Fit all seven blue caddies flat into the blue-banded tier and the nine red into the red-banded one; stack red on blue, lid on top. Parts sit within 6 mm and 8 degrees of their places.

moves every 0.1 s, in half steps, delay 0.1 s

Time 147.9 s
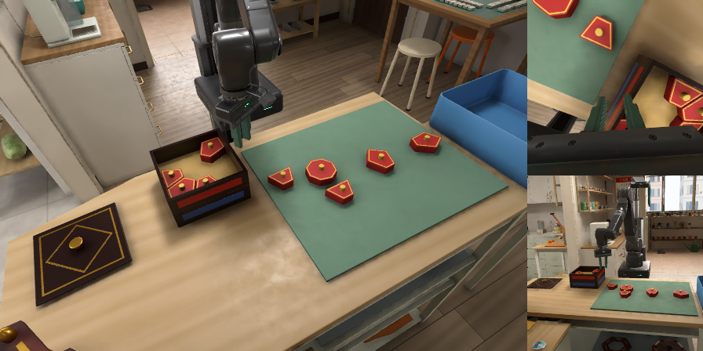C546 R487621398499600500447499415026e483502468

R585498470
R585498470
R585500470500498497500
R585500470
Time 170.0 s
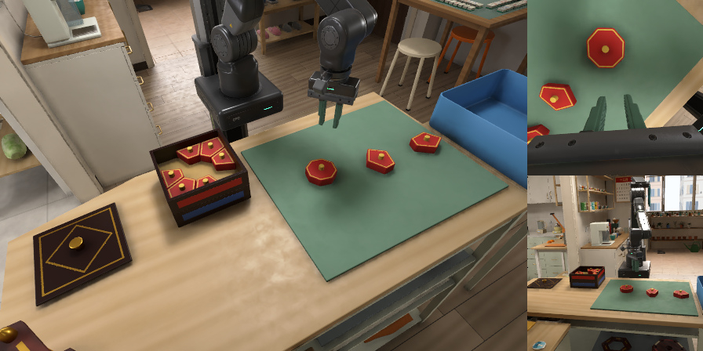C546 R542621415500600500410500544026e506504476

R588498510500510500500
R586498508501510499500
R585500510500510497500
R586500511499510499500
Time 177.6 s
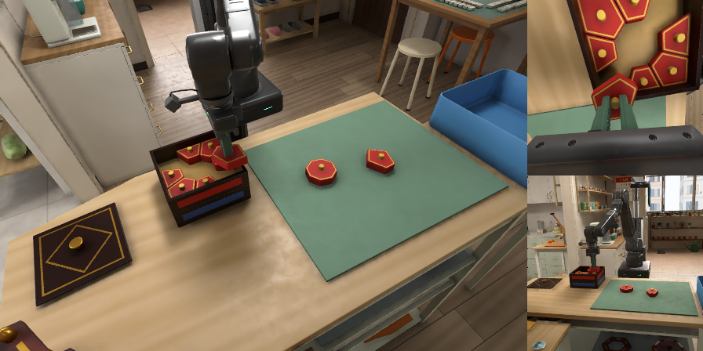C546 R472617385501600500465500594013e477505460

R484504498
hold
hold
hold
hold
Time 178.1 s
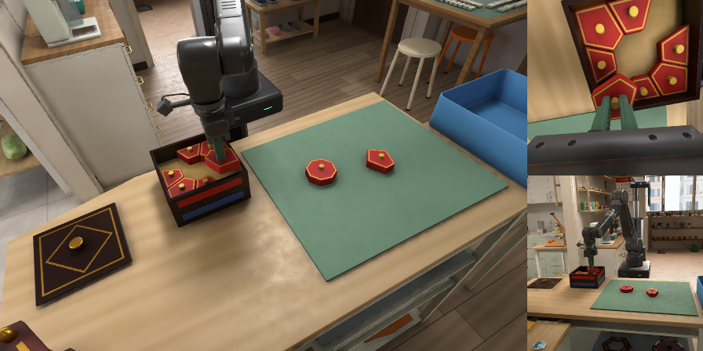C546 R470618384500600500466500594013e477505459

hold
R504498504
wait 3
R500500503
R500504503
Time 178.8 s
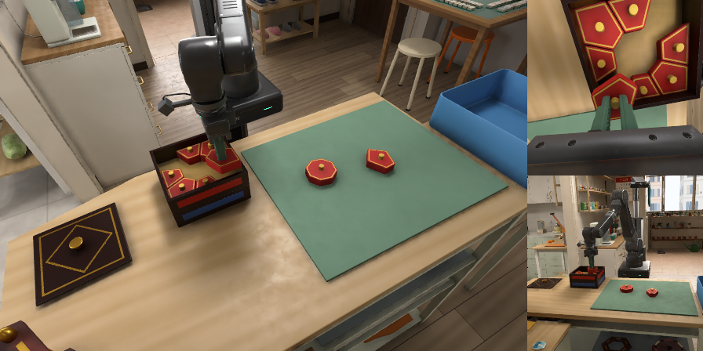C546 R470618384500600500466500594013e477505459

R500508503
R500510503
R500510503
R501508501
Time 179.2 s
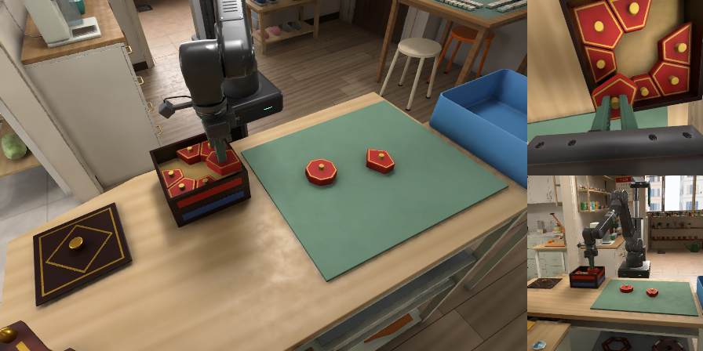C546 R470620384500600500466500594013e477506458

R501508501
R501508501
R500508503
R500508503
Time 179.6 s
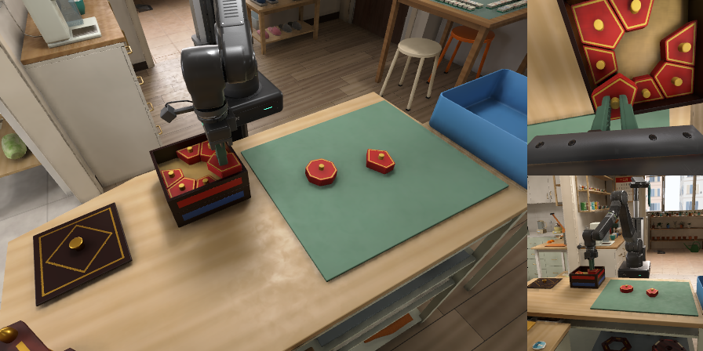C546 R470622384500600500466500594013e477506457

R500508503
R501508501
R501508501
R501508501
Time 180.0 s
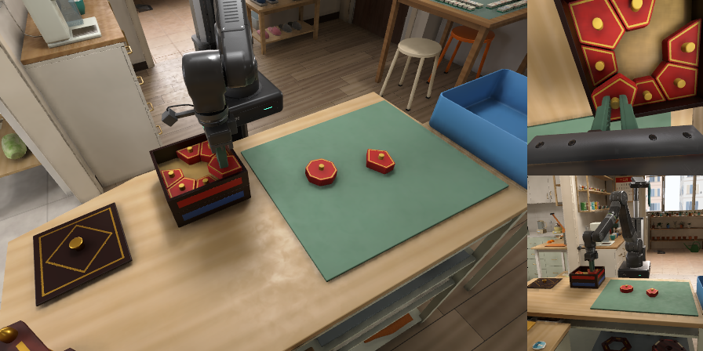C546 R470625384500600500466500594013e477507455

R500508503
R500508503
R500508503
R500508503
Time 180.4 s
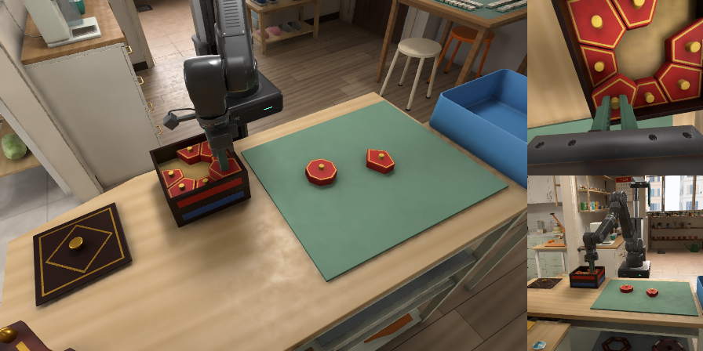C546 R470627384500600500466500594013e478508454

R500508503
R501508501
R501508501
R500508503
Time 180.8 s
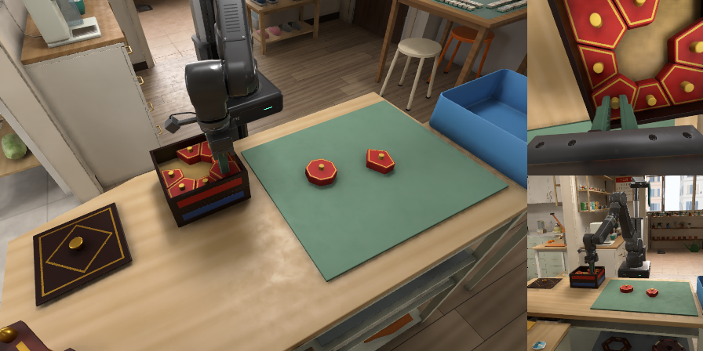C546 R471629384500600500466500594013e478509453

R500508503
R500508503
R500506503
hold
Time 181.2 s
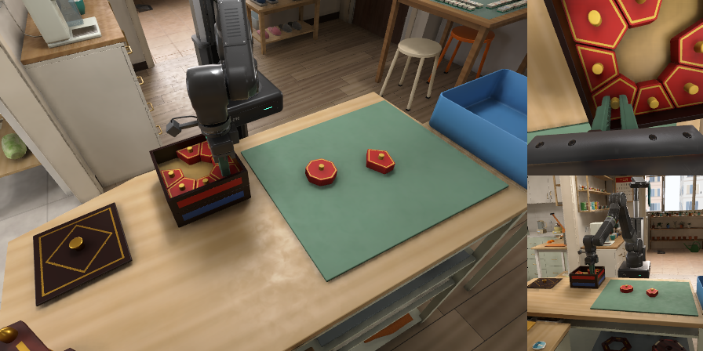C546 R471631384500600500466500594013e478510452

hold
R500500503500500500513
hold
hold
hold
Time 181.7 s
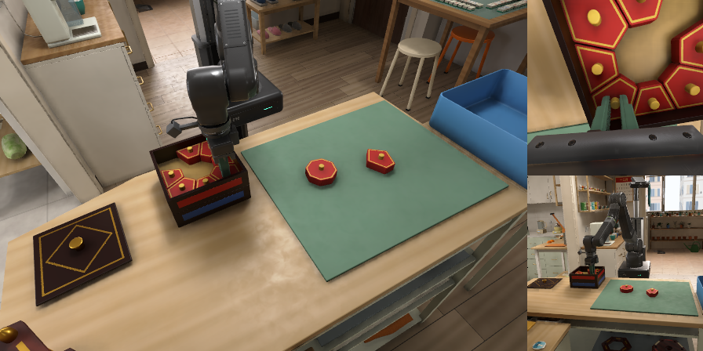C546 R470632384500600500466500594025e478510451

R500496503
R500488503
R500478503
R501462501
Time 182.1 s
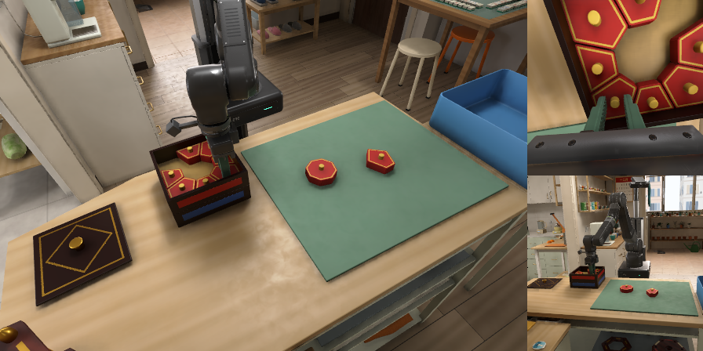C546 R470629384500600500466500594026e478509453

R503452503
R510458504
R521476507500498500500
R544490510500494500500
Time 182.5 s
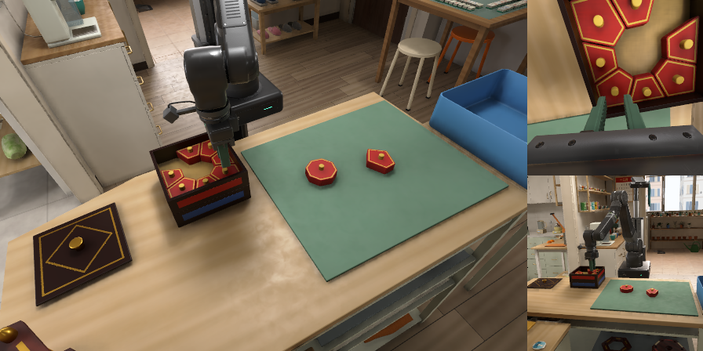C546 R473621385500600500465500594026e478506458

R565496515500494500500
R579498518500494500500
R583498519500492500500
R585498518500492500500
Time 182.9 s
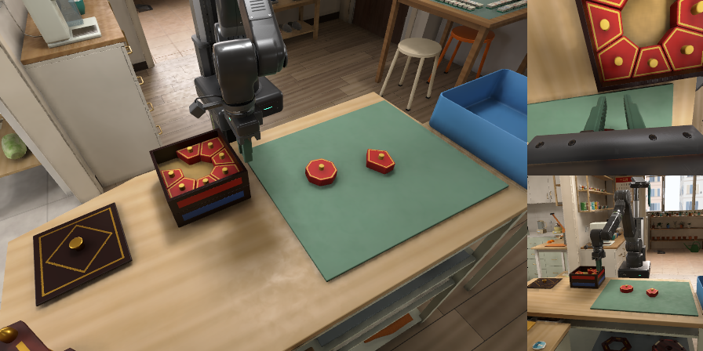C546 R489621388500600500460500592026e485505461

R586498519500492500500
R586500519500492500500
R583500519501492499500
R583498519500492497500
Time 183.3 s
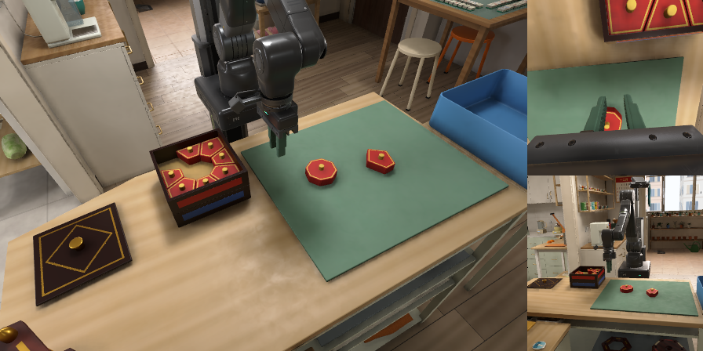C546 R508621392499600500455499589026e493506463

R585498518499492499500
R585498518500492500500
R585500518500492500500
R585498518500492497500
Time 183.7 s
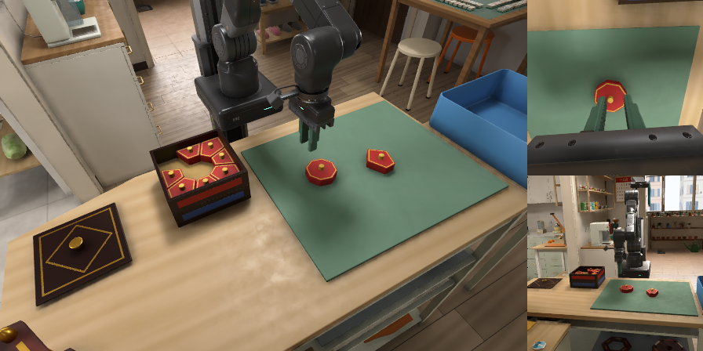C546 R527621395499600500449500586026e501507465

R583498519501492499500
R583498519500492500500
R585500518499492499500
R583506519499492499500
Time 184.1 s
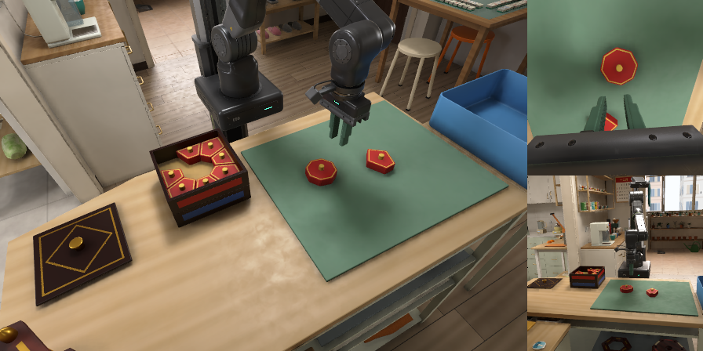C546 R546621399500600500444500583026e509510466

R582516518500492500500
R583534517501492499500
R582550518501492499500
R569552516499494499500
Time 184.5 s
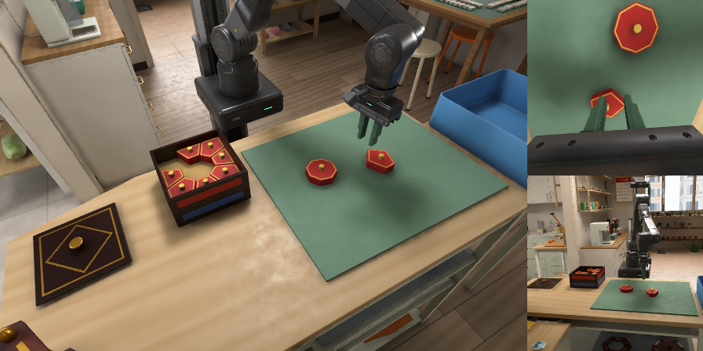C546 R565629403499600501439499579026e521516464

R554542512499494499500
R532526507
R517514506
R506504503
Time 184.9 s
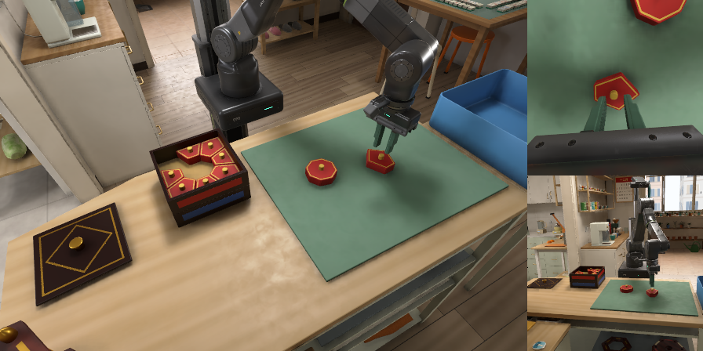C546 R574635405500600500437500577026e528521463

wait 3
R499498501
hold
R497498500
hold
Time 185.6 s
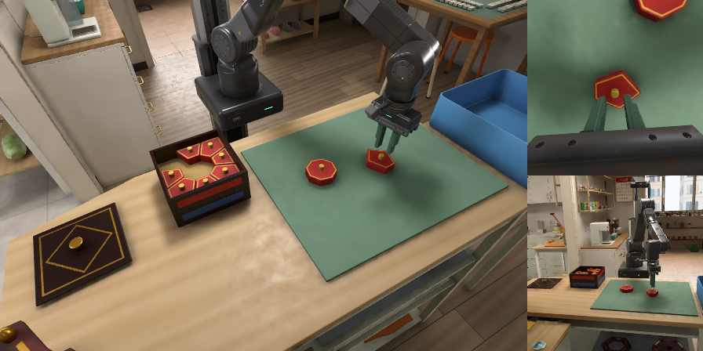C546 R574636405500600500437500577026e528522463

hold
hold
R496506501
R496514501
R497526500
